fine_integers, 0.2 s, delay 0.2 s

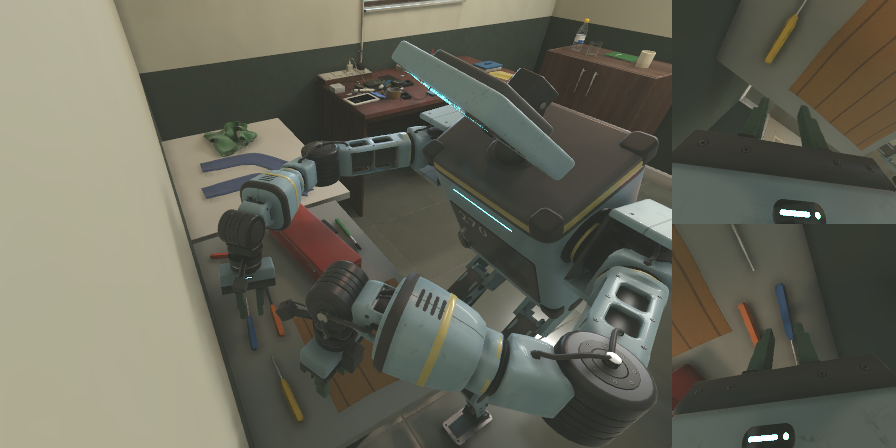R 678 -124 58, 12 18 -98, 98 -15 10, 28. L 602 133 130, 7 2 -100, -89 -44 -7, 41. Base. Camera 730 408 719, -35 -69 -64, -89 46 -1
67814,-12365,5845,-23187,-20051,-3306,2833,60244,13336,12979,-26195,16323,-828,4083,0,0,0

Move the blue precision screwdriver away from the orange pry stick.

67786,-12398,5919,-23217,-20084,-3368,2834,64530,9314,8117,-23446,19792,-1080,3034,7,-4,-1
